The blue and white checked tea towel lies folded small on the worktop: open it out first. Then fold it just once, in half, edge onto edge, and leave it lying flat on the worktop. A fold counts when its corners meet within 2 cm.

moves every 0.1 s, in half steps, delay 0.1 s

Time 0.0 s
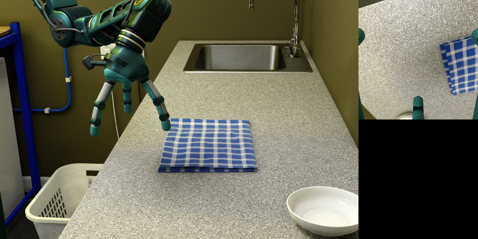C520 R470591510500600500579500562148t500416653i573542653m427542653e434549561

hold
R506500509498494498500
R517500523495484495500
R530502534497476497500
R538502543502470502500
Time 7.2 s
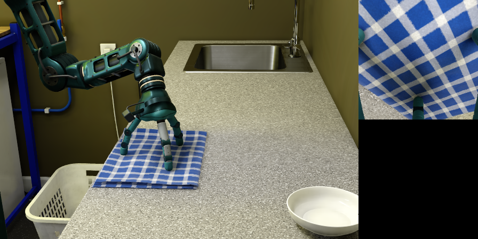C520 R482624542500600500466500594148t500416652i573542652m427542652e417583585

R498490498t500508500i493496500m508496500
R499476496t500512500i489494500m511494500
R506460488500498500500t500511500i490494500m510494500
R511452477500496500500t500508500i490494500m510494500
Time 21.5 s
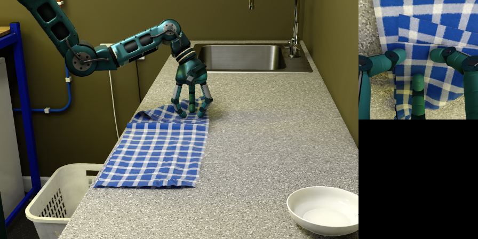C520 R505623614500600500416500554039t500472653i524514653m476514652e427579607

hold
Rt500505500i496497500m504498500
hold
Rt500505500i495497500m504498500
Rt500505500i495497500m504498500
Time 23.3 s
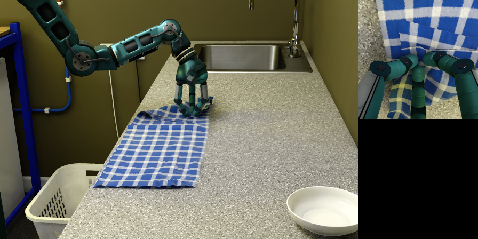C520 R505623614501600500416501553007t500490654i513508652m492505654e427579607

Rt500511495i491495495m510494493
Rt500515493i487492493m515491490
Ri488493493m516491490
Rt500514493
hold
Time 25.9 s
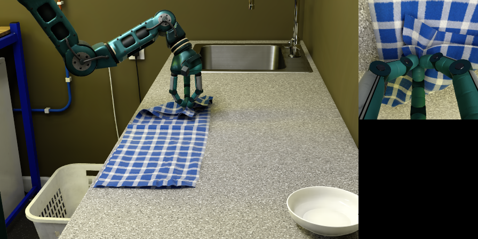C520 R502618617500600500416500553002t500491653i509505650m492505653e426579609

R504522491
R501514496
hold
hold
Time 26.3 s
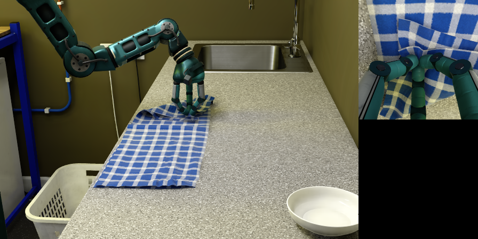C520 R503623615500600500415500553002t500491653i509505650m492505653e426580607

hold
Rm515491490
Rt500506495i496498497m508495493
Rt500493498i506503500m495503497
Rt500484499i513507502m487508499
Rt500483501i514508504m485509501
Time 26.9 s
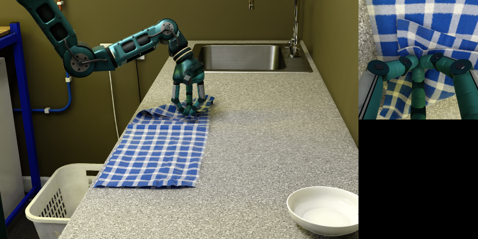C520 R503623615500600500416500553007t500488651i511506650m490505651e426580607

Rt500489501i509505502m489506502
hold
Rt500499500
hold
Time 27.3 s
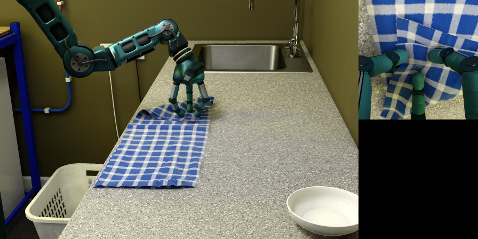C520 R503623615500600500416500553035t500474652i522513652m478513653e426580607

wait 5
Rt500505500i496498500m505497500
hold
Rt500505500i496498500m505497500
Rt500505500i496498500m505497500
Rt500505500i496498500m505497500
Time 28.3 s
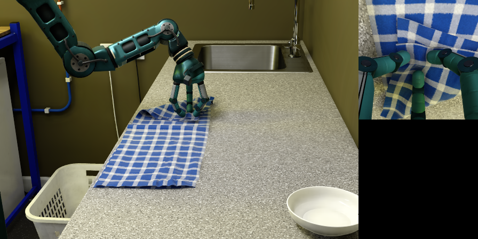C520 R503623615500600500416500553026t500479652i519511652m482510653e426580607

Rt500505500i496498500m505497500
Rt500505500i496498500m505497500
Rt500505500i496498500m505497500
Rt500505500i496497500m505497500
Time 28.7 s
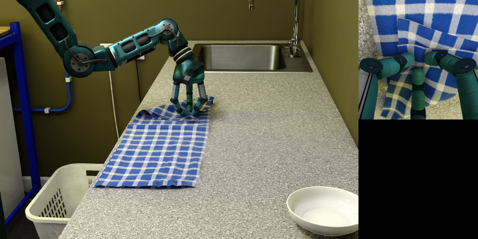C520 R503623615500600500416500553015t500485653i515509653m488507653e426580607

Rt500505500i495497500m506497499
Rt500505500i495497500m506497499
Rt500505499i495497499m506497499
Rt500507499i494496499m507496499
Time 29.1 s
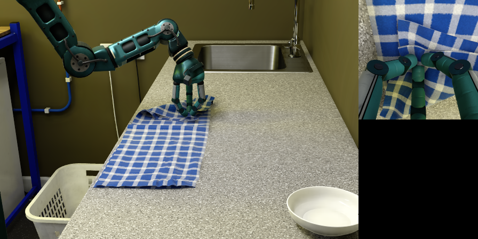C520 R503623615500600500416500553005t500490654i511506654m492505654e426580607

Rt500502499i493496499m503498498
Ri495497498
Rt500509496i491495495m511494494
Rt500513494i487492491m516491491
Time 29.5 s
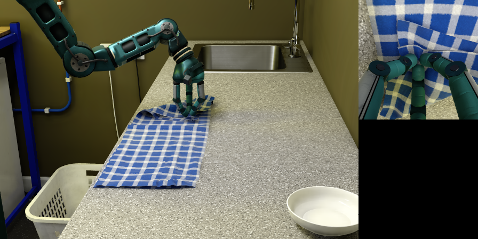C520 R503623615500600500416500553004t500490654i509505655m492505654e426580607

Rt500516492i483490489m520489488
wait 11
R492490510
R485476522
R478462532
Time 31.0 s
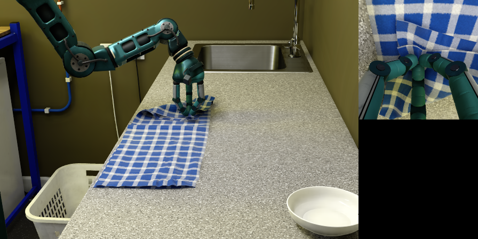C520 R502622615500600500416500554002t500491654i508505654m493504654e426580608

R477458534
R485470522
hold
hold
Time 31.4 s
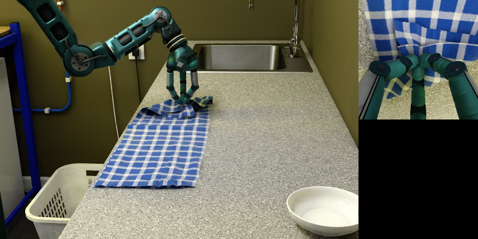C520 R498615621500600500416500554002t500491654i508505654m493504654e425580610

hold
hold
hold
hold
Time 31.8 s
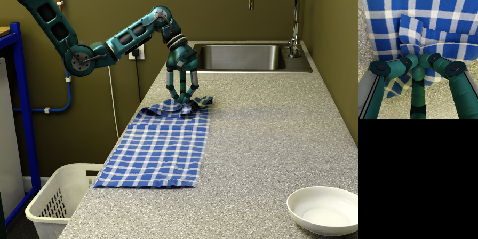C520 R498615621500600500416500554002t500491654i508505654m493504654e425580610

hold
R494490510494498493500
R488480517491496486500
R480474527487496480500
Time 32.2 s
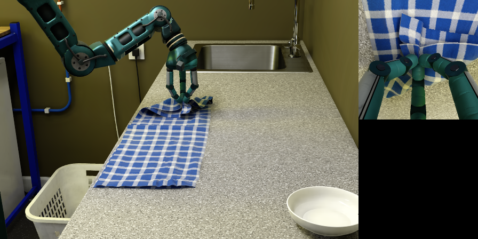C520 R498614622502600499415502553002t500491654i508505654m493504654e424580611

R476472530484496477500
R475468532482496475500
R477468532482496473500
R477468532482496475500
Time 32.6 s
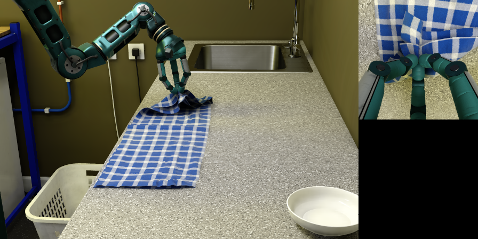C520 R493607628521597487416524549002t500491654i508505654m493504654e414583614

R478470530484496475500
R481474525485496479500
R485480522488496482500
R491488512
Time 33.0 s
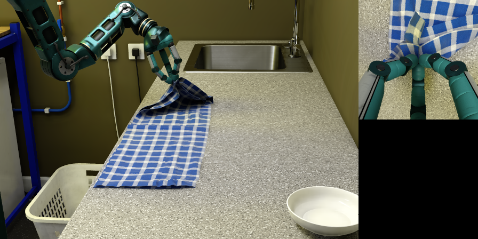C520 R490601633536591478420542543002t500491654i508505654m493504654e410584615

R497496505497500497500
R500500500
hold
hold
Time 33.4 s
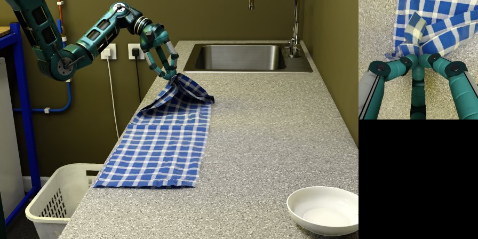C520 R489600635540588475422547541002t500491654i508505654m493504654e408585616

hold
hold
hold
R495508507497500495500
R487518515491500488500
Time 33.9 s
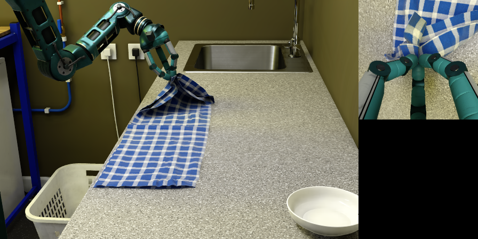C520 R489600635541587474423549541002t500491654i508505654m493504654e408585616

R479528523485498481500
R478532528483498477500
R476536530480498476500
R477538532480498474500
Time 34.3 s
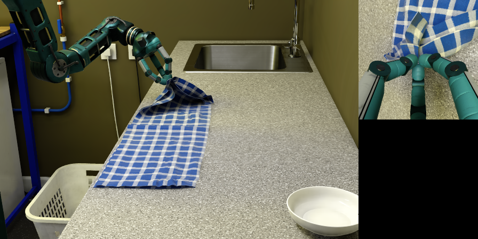C520 R484606640554576465431564533002t500491654i508505654m493504654e402586615

R474540531482498473500
R474538531482498473500
R476538530482498473500
R477538532480496474500
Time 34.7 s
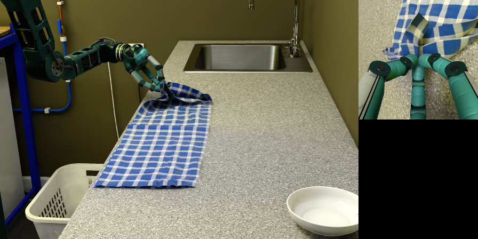C520 R480614647568558456445581521001t500491654i508505654m493504654e400586618

R478534530483496477500
R479532525485498479500
R484526520488500482500
R489518515489500488500
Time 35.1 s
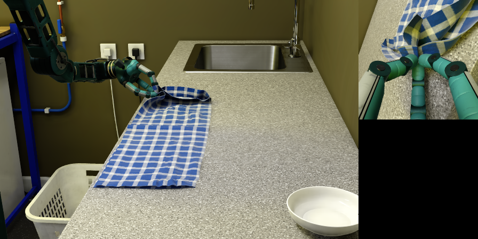C520 R475620652578540451459591510001t500491654i508505654m493504654e401583627

R494510508495500495500
hold
hold
hold
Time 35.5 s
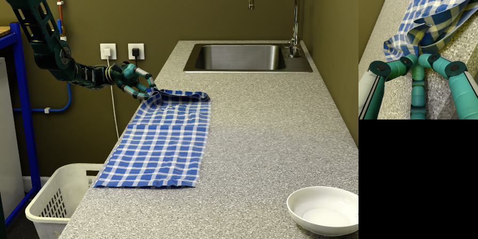C520 R475621653579537451462592508001t500491654i508505654m493504654e402581631

hold
hold
hold
hold
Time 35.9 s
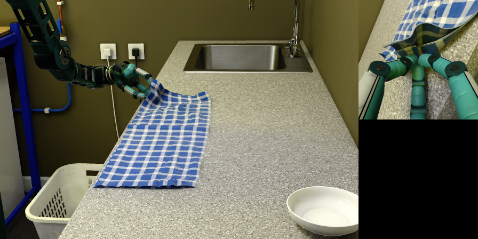C520 R475621653578538451461592508001t500491654i508505654m493504654e402581630

hold
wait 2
R500498500t500514493i485491490m518490489
R500494500t500505496i494496494m508495493
R500494500t500491498i507504498m493504497
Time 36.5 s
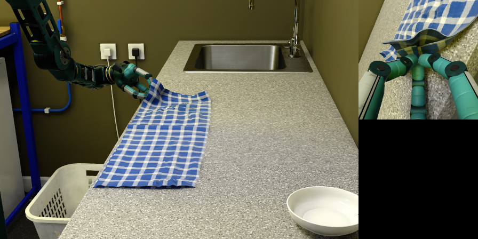C520 R475621653578538451461592508001t500491654i508505654m493504654e402581630

R498494500t500484499i514508499m485508498
R489496505502496500500t500483500i515509500m484509499
R478498511503494497500t500490501i510506501m489506501
R467500518505492497500i504502501
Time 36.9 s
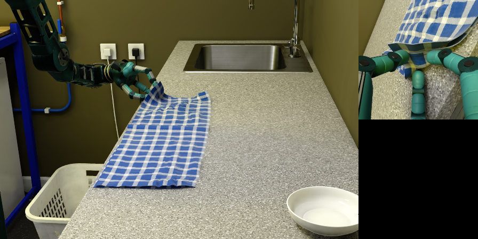C520 R473620654579538452461592508032t500475652i521512652m479512652e401582629

R462500521505490497500t500500501
R457500520505488497500t500501500
R457500518507488496500
R456502516507486496500
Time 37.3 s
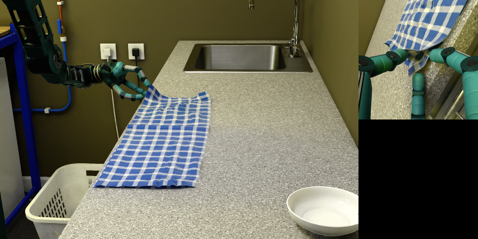C520 R464619659584538461463592510036t500474653i523513653m477513652e395584626

R456506514507486496500
R460506513508486498500
R468504511506488499500
R483502506504494499500
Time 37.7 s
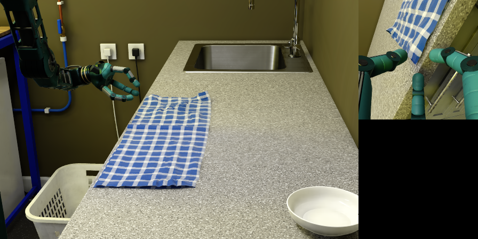C520 R456620662588538472464593511036t500474653i523513653m477513652e392586621

hold
hold
hold
R506506488502496508500t500495500i504502500m496502500
R511510477503492514500t500489500i509505500m491505500
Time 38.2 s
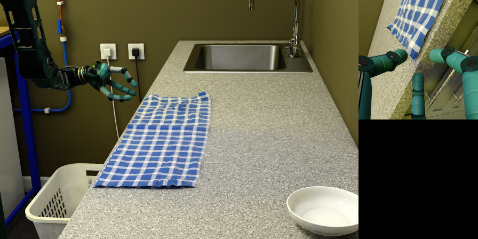C520 R455621662588538473464592511036t500474653i523513653m477513652e391586619

R516514470504490519500t500485500i513508500m487508500
R515516468505490521500t500485500i513508500m487508500
R517518467505488521500
R517518467505488521500
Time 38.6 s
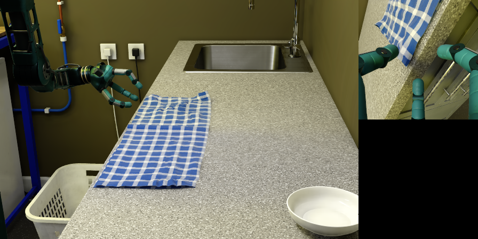C520 R458624657584550479452587511065t500459653i535520653m465520653e391588609

R518516469505488521500
R516514472504490519500
R513514476504492516500
R508516482502494510500
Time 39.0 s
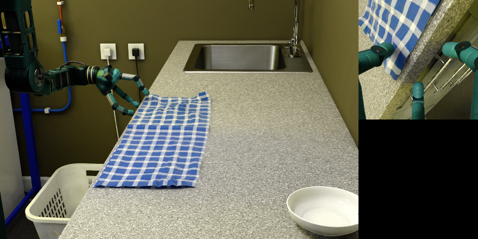C520 R461628651577563488438578509075t500454653i539523653m461523652e389589598

R506516490
R507516494500498502500
R507516496
R505514495
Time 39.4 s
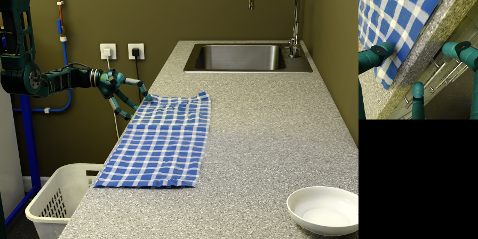C520 R463631648574567491434574508075t500454653i539523653m461523652e388589594

R502508498
hold
hold
hold
